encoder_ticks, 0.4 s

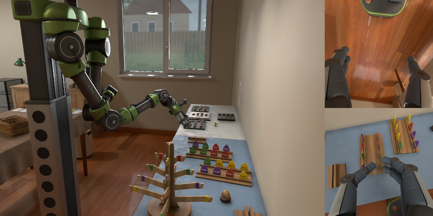R joints -44 21 87 -12 -56 138, 607 150 971, 63 -24 -74, -31 -95 4, 13, tips 0 -16 145, 12 15 147, -12 14 146. L joints 88 -27 133 -41 -103 -99, 17 423 887, 0 0 -100, -100 0 0, 126, tips 0 75 145, 12 -74 147, -12 -74 147. Torso joints 665. Base. Camera 516 -1208 1404, -4 97 -24, 100 4 0
1544,2290,3034,1914,1416,3617,13,0,-16,145,12,15,147,-12,14,146,3051,1738,3557,1578,877,926,126,0,75,145,12,-74,147,-12,-74,147,665,0,0,2048

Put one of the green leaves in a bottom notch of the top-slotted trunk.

1571,2280,2894,1915,1567,3623,14,0,-16,146,12,15,147,-12,15,147,3051,1738,3556,1579,878,926,126,0,75,145,12,-74,147,-12,-74,147,665,0,0,2048
